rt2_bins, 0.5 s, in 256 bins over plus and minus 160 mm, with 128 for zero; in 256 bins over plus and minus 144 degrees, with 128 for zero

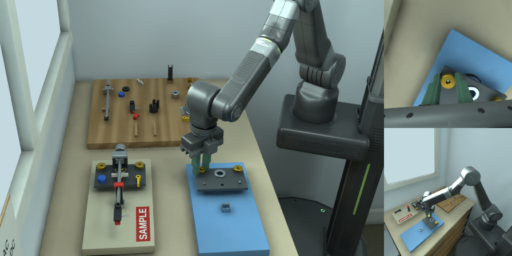R 357 491 68, 0 -1 -100, -61 -79 1, 23. Base. Camera 162 1512 888, 18 -81 -55, -97 -24 4

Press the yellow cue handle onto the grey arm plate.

0 129 127 140 128 128 128 171 128 128 128
